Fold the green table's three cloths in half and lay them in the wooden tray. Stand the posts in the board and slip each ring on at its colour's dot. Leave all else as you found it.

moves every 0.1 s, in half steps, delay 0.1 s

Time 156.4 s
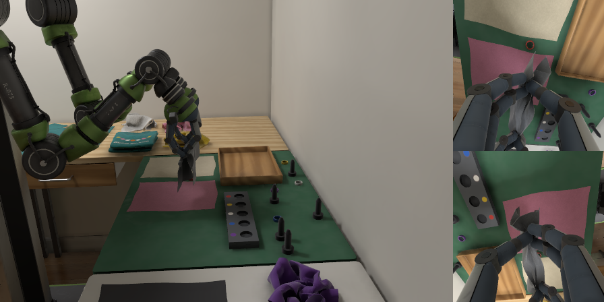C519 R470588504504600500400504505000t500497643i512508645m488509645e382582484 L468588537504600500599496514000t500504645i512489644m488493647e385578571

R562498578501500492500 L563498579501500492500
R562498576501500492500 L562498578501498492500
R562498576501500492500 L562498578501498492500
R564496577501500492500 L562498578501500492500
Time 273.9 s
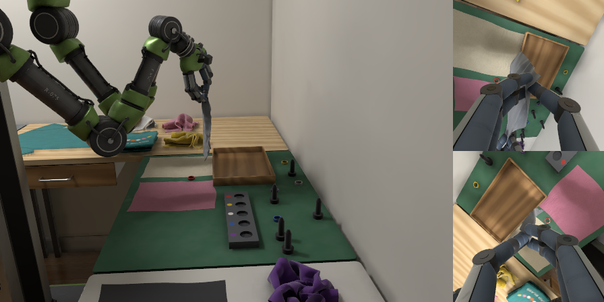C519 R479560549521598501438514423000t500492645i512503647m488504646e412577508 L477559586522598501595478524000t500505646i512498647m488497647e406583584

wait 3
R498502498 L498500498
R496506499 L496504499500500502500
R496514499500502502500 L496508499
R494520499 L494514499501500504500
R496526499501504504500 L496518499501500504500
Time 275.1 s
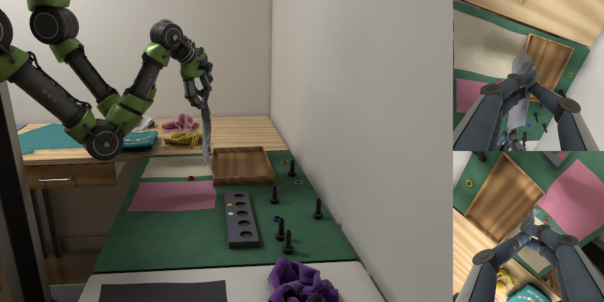C519 R478566549518598501436513424000t500492645i512503647m488504646e409579507 L477563586519598501595482524000t500505646i512498647m488497647e404584584

R524522498499506506500 L524520500499498506500
R528518500499506508500 L530518499501500506500
R532518499501506506500 L533518501501500506500
R532516499501506506500 L533516501499500506500
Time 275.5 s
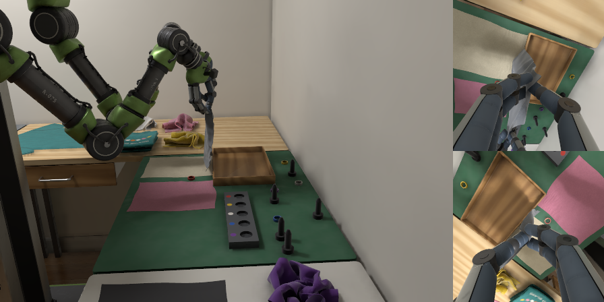C519 R482570549514599500433510426000t500492645i512503647m488504646e410579506 L480566586515599501596485525000t500505646i512498647m488497647e405584584

R532518499501506506500 L531516501499500506500
R530520499501506506500 L531518501499500506500
R530520499501504506500 L531520501
R528522500501504504500 L529522502501500504500
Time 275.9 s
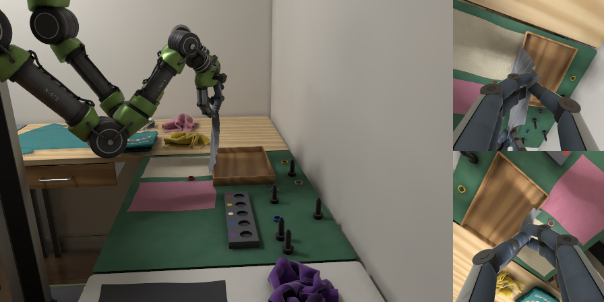C519 R487573549511599500431508428000t500492645i512503647m488504646e413577506 L486569586511599500596489524000t500505646i512498647m488497647e408582585

R528522500501504504500 L527522502501500504500
R526524500501504504500 L526524500501500504500
R526526500 L526524500
R526526500500504502500 L526524500501500504500
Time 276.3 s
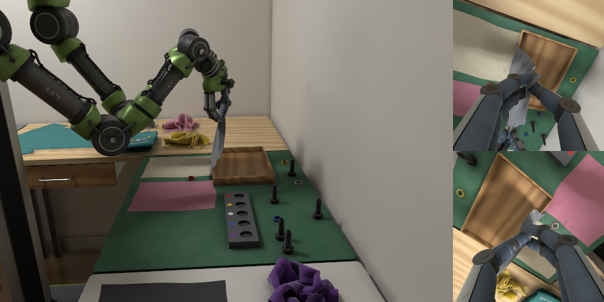C519 R492577550508600500429506430000t500492645i512503647m488504646e415575506 L491573586508600500597492524000t500505646i512498647m488497647e409581585

R526524500500504502500 L527524502
R526522500 L527524502
R528522500500502502500 L529522502500500502500
R528522500 L528520500
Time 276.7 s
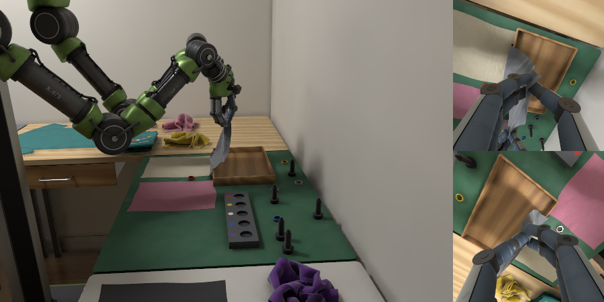C519 R497581550506600500427504432000t500492645i512503647m488504646e417574506 L495578587506600501597494524000t500505646i512498647m488497647e410581585

R530520499500500502500 L530518499
R532518499 L530518499
R532516499 L533516501
R532516499 L533516501
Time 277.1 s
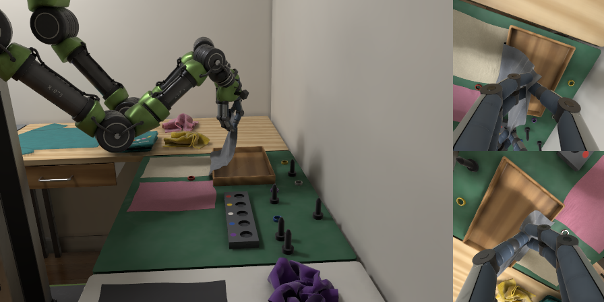C519 R502585550505600500427503432000t500492645i512503647m488504646e419572506 L501581587505600501597495524000t500505646i512498647m488497647e412579585

R532516499 L533514501
R532514499 L533514501
R532514499 L533514501
R532516499 L533516501
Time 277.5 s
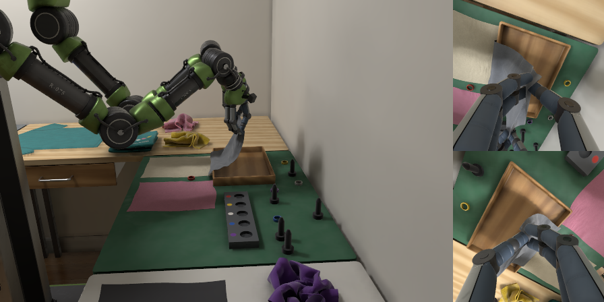C519 R508588550504600500427503432000t500492645i512503647m488504646e422570506 L506584587505600501597495524000t500505646i512498647m488497647e415577585

R533516501 L533514501
R533514501 L533514501
R532514499 L533514501
R532514499 L533514501
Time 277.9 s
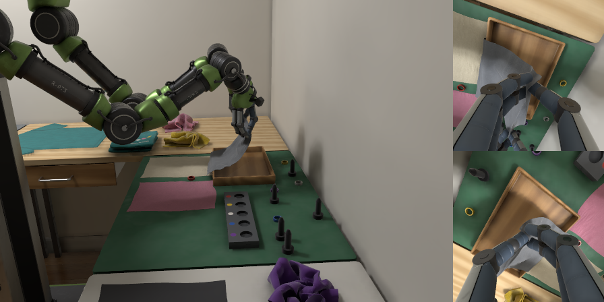C519 R514591551504600500427503432000t500492645i512503647m488504646e425566506 L513587587505600501597495524000t500505646i512498647m488497647e418575585

R532514499 L533512501
R530512499 L531512501
R526510500 L526510500
R520508499 L520506501
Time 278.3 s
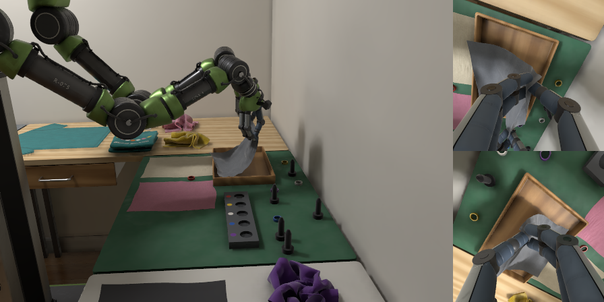C519 R520593551504600500427503432000t500492645i512503647m488504646e428563506 L518590588505600501597495524000t500505646i512498647m488497647e421572585

R512504498 L512504500
R506500499
L502500500
hold
